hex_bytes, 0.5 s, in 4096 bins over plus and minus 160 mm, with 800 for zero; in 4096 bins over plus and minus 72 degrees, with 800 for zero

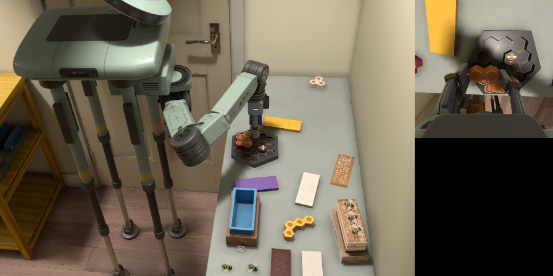R 105 1177 1323, 0 100 0, -9 0 -100, 61. Base. Camera 1242, -4 68 73, 100 6 0

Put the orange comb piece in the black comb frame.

7FB7F382780080080088D800800800
